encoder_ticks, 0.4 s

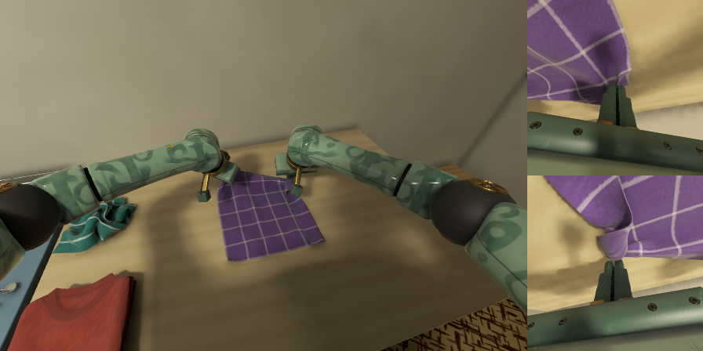R joints 85 14 -82 63 73 -76 69, 709 -83 819, 50 5 -86, -11 99 0, 2. L joints 85 23 -84 74 73 -72 53, 692 113 820, 51 -10 -85, 39 91 13, 2. Torso joints 240. Base. Head 0 42. Camera 193 0 1281, 74 0 -67, 0 -100 0
3017,2206,1113,2762,2875,1188,2836,2,3017,2309,1090,2886,2879,1225,2646,2,240,0,0,2048,2049,2525

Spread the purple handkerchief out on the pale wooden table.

3009,2125,1125,2587,2863,1267,2727,4,3000,2268,1102,2764,2875,1293,2549,0,240,0,0,2048,2049,2526
